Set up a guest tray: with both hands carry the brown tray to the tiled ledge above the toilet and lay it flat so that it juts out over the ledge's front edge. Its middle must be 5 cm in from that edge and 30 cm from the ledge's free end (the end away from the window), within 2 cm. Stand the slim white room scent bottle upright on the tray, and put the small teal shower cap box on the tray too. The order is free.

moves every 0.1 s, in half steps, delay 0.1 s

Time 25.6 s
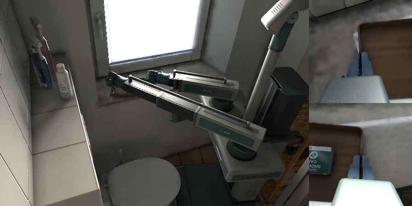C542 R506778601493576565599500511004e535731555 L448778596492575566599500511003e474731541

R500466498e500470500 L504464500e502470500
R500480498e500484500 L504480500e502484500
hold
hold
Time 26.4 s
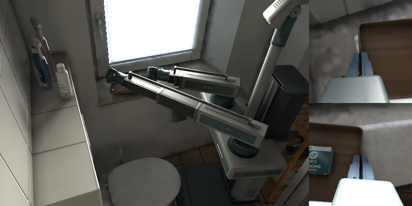C542 R506774600492576565599500512004e535727554 L448774594492575566599500512003e474727539

R484494457502490500500 L486494437500490500500
R480494447500486500500 L483494423500486500500
R476496441500482500500 L484496407500482500500
R472496435500480502500 L482496397500480500500
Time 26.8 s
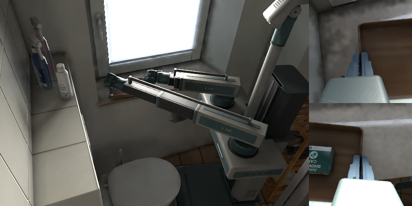C542 R501774590486576564598500522004e535726546 L444774578485575565598500522003e475726525

R471496431500480502500 L482496391500480500500
R473496431500480500500 L484496393500480500500
R473496431500478500500 L488496391500478500500
R475498433500476500500 L490496390500476500500
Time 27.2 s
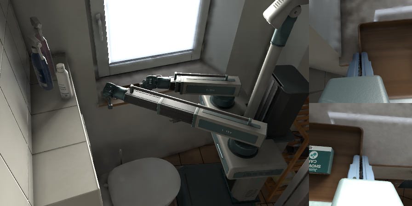C542 R495774576477575562594500535004e535726539 L440774557477575562594500535003e477726510

R475498433498476500500 L494496392500476500500
R475498433498476500500 L496496390500476500500
R475498433500474500500 L500496390500474500500
R477498433500474500500 L504496390500474500500
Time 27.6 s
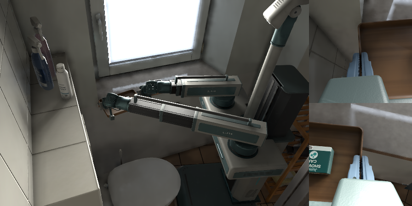C542 R488774560465575555584500554004e535726528 L439774529464575556584500554003e485726487

R477496433500474500500 L506496392500474500500
R477498433498474500500 L508496390500472500500
R477498431498472500500 L514496388498472500500
R479498431500472500500 L516496391500470502500
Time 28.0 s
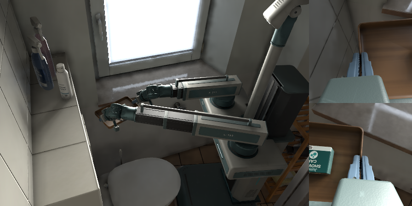C542 R483774545454576547572500570004e536726520 L440774505454575548572500570003e494726470

R479498429500470500500 L520496393500470502500
R479498429498470500500 L522498393500470500500
R477496427498468500500 L526496393500468500500
R477496427500468500500 L530496395500468500500
